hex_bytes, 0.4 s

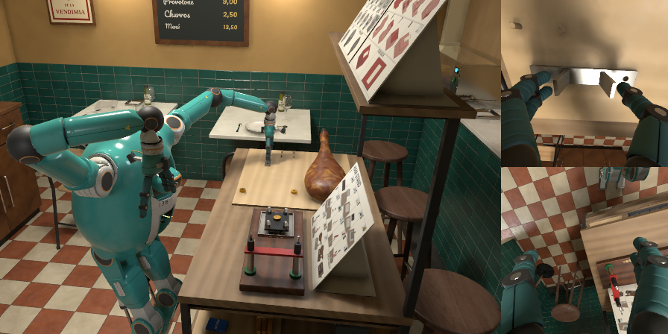R -255 573 1007, 0 100 0, 31 0 95, 126, tips 0 -75 146, 12 74 147, -12 74 147. L 106 830 1979, 0 100 -1, -10 -1 -100, 91, tips 0 55 145, 12 -54 147, -12 -54 146. Base. Camera 1767, 1 42 91, 100 -1 0

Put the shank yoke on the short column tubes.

8008008008008008000008008008008008008008008008008008008008008008006008007A4800800838800800851800800800800
